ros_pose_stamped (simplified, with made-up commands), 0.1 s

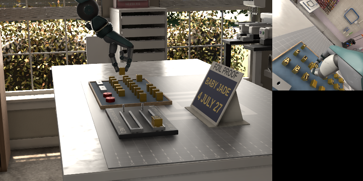R 78 -605 80, 0 0 -100, 0 -100 0, 7, tips 15 30 124, 16 60 126, 7 45 63. Base. Camera -1481 -363 348, 96 -18 -22, -19 -98 -2
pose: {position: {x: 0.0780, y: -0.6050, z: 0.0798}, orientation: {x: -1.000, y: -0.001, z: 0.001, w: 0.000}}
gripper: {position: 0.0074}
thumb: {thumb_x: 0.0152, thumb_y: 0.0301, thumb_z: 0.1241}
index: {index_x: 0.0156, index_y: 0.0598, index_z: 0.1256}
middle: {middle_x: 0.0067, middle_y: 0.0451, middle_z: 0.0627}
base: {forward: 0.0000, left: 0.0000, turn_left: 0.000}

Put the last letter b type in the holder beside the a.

pose: {position: {x: 0.0760, y: -0.6053, z: 0.0801}, orientation: {x: -1.000, y: 0.000, z: 0.000, w: 0.000}}
gripper: {position: 0.0000}
thumb: {thumb_x: 0.0163, thumb_y: 0.0429, thumb_z: 0.1204}
index: {index_x: 0.0176, index_y: 0.0469, index_z: 0.1214}
middle: {middle_x: 0.0066, middle_y: 0.0446, middle_z: 0.0634}
base: {forward: -0.0201, left: 0.0000, turn_left: 0.000}
